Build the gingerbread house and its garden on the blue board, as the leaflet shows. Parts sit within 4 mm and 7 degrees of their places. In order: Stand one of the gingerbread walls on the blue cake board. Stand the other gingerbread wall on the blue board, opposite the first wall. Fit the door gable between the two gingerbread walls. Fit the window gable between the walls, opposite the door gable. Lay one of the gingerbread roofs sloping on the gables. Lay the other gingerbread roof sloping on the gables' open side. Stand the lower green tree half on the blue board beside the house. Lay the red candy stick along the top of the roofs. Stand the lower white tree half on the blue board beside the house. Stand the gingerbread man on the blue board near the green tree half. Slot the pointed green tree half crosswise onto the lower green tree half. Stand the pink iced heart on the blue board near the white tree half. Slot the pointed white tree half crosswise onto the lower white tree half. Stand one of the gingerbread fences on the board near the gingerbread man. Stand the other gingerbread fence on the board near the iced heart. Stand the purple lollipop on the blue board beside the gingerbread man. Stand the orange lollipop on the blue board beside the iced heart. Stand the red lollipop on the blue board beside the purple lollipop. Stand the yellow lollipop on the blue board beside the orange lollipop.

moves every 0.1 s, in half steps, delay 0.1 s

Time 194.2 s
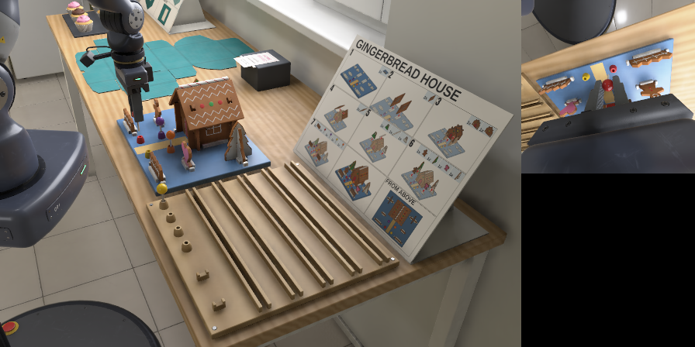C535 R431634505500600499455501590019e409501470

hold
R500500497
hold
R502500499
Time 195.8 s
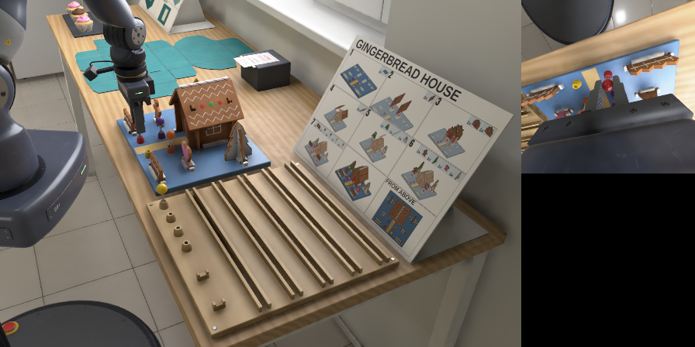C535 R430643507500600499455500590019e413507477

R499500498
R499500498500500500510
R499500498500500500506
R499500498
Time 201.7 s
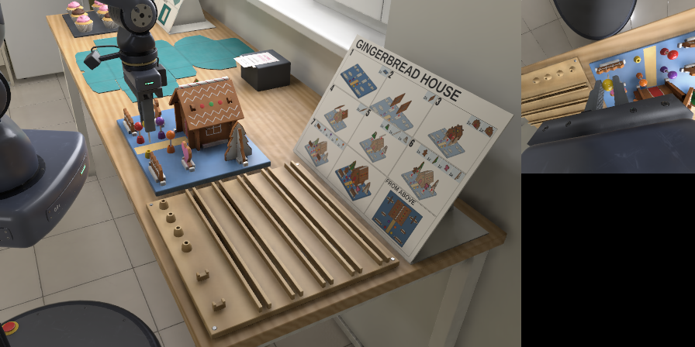C535 R444622474500600498455502589019e406493447

R475556569504500502500
R484552548
R491542529503500500500
R495522512
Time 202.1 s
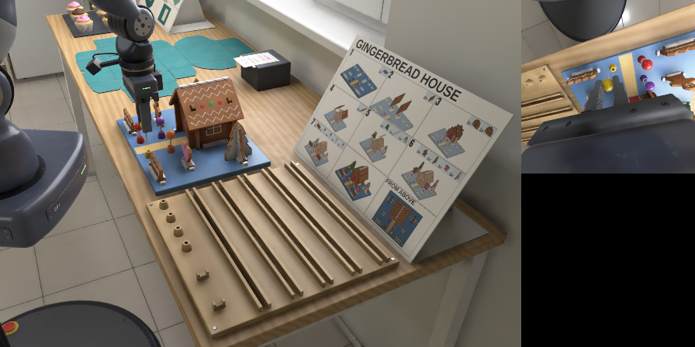C535 R439633489499600499455501589019e413499461

hold
hold
hold
R502510499
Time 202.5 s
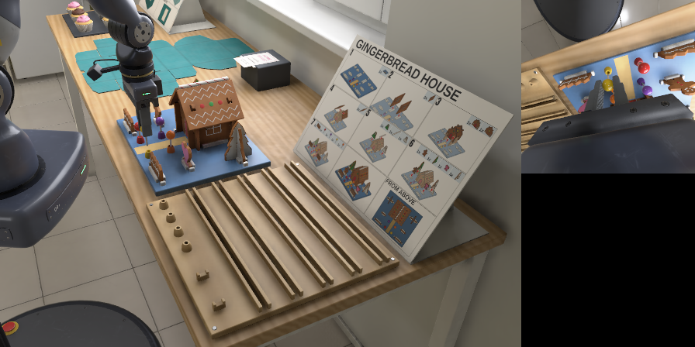C535 R438636491500600500455500589019e414500464

R500518497
R500520497
R500516497
R500516497
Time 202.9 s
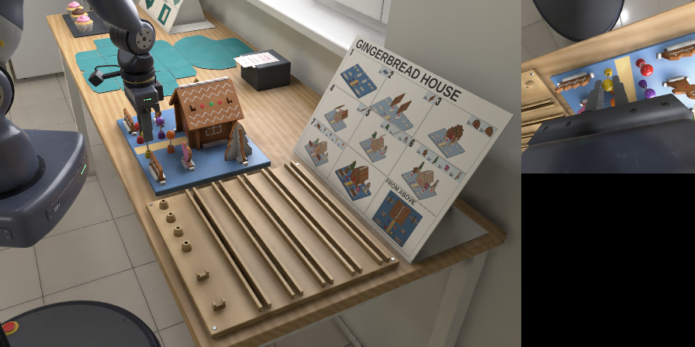C535 R438639491499600500455500589019e416502466

R500516500
R500514500
R499510498
hold
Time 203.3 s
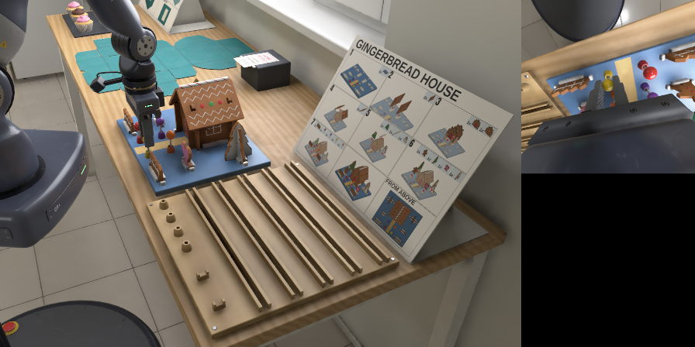C535 R438643491499600500455500589019e419504469

hold
hold
R499502496499500498510
R499502496499500498507
R499500498500500500500
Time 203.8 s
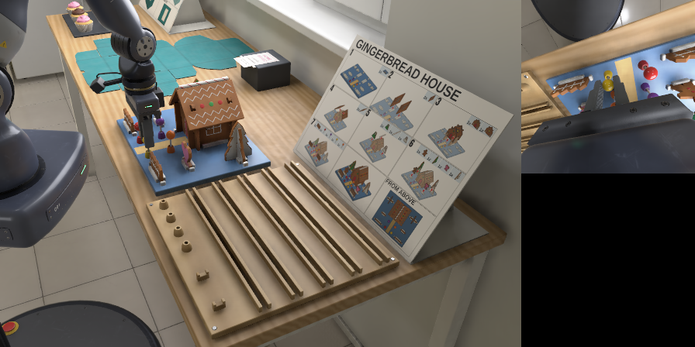C535 R438643491500600499455501589025e419504469

R499498498
hold
hold
hold
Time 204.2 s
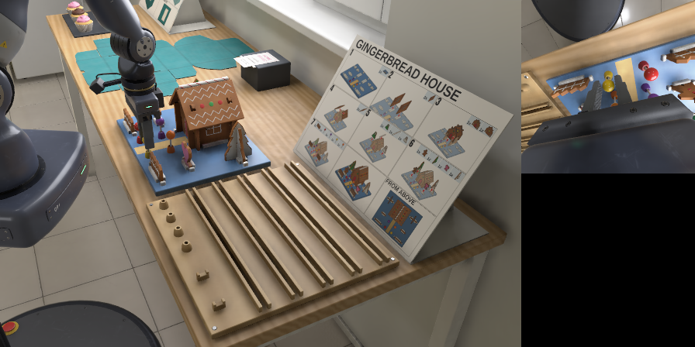C535 R438643491500600499455501589026e419504469

hold
hold
R500486497
R499466498
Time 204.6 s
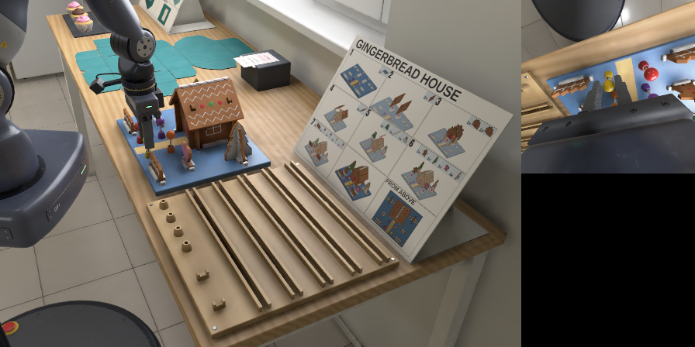C535 R438643491500600499455501589026e419504469

R499434498
R497408497
R489394496
R478398496500500500524
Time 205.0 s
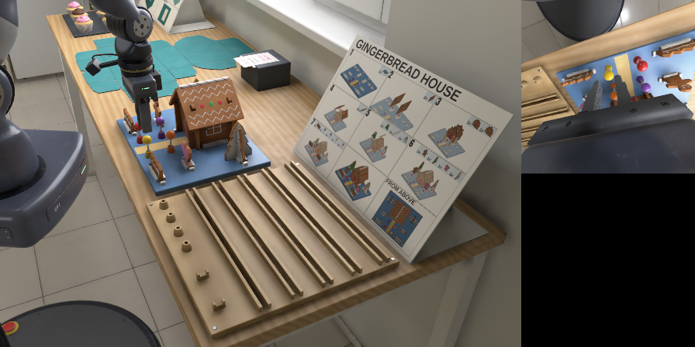C535 R438630491500600499455501589026e410497459

R462420496
R451452495
R456488496
R473516497
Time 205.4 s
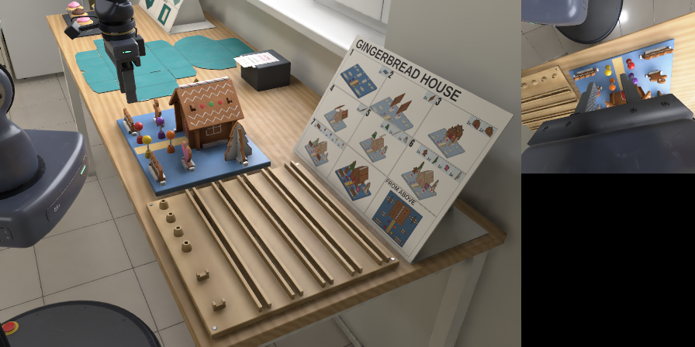C535 R431613490501600500455501589049e396491445

R487518498
R496506498501500502500
hold
hold
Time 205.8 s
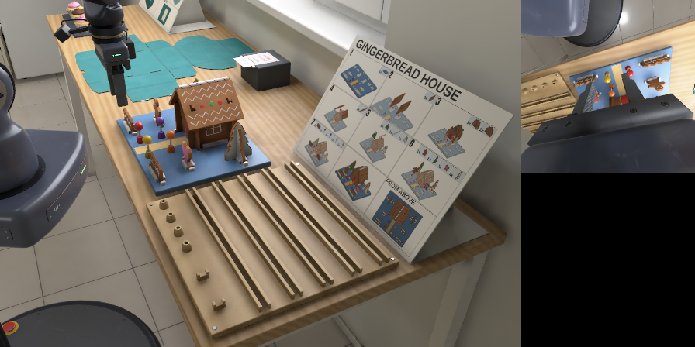C535 R427615490500600500455500589050e395491446

hold
hold
hold
hold
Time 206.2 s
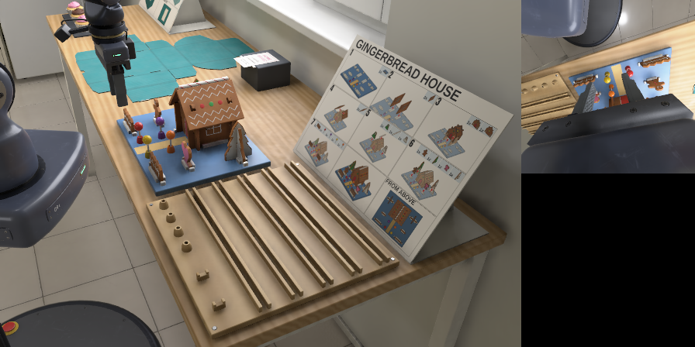C535 R427615490500600500455500589050e395491446

hold
hold
hold
hold
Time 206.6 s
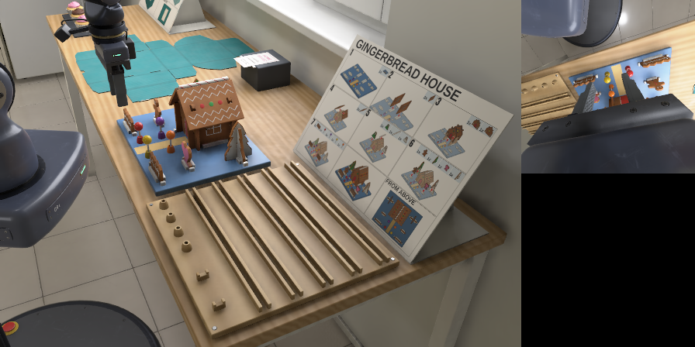C535 R427615490500600500455500589050e395491446

done
